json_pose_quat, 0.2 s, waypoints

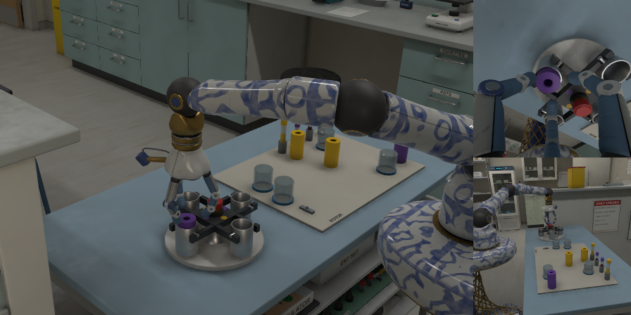R 496 398 113, 0 -1 -100, 17 -99 1, 52, tips 0 -34 146, 30 17 147, -29 17 147. Base. Camera -310 1124 764, 61 -66 -44, -72 -69 3
{"arm": {"position": [0.496, 0.398, 0.113], "rotation": [0.005, 0.996, 0.085, -0.003], "gripper": 0.052, "thumb": [0.000, -0.034, 0.146], "index": [0.030, 0.017, 0.147], "middle": [-0.029, 0.017, 0.147]}, "base": [0.000, 0.000, 0.000]}

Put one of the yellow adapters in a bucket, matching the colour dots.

{"arm": {"position": [0.505, 0.364, 0.137], "rotation": [0.006, 0.997, 0.079, -0.003], "gripper": 0.054, "thumb": [0.000, -0.035, 0.146], "middle": [-0.030, 0.018, 0.147]}}
